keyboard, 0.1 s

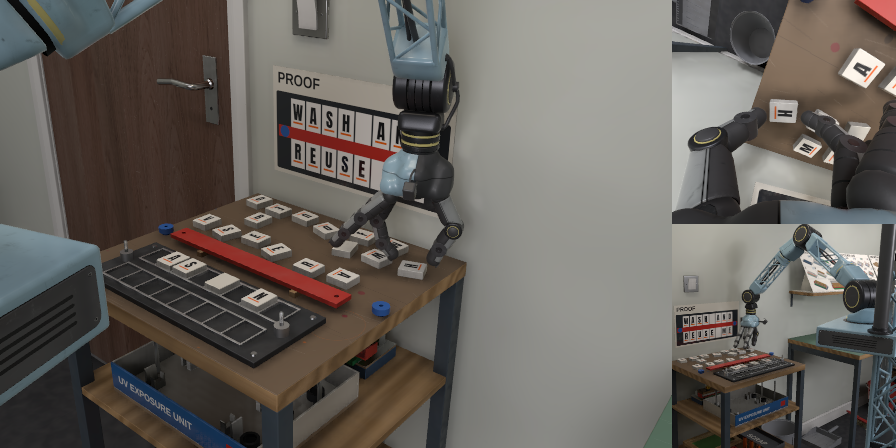R 139 479 1004, 1 100 -1, -95 1 30, 47, tips 0 -36 176, 30 125 157, 0 34 178, -30 124 157. Base. Camera 524, 1 40 92, 100 -2 0

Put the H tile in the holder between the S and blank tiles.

> f3
